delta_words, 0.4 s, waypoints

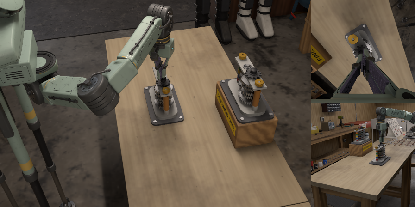R -12 872 1119, 0 100 0, -94 0 34, 0. Base. Camera 1054, -3 68 74, 100 4 0

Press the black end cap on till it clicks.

R down 10 B500500500
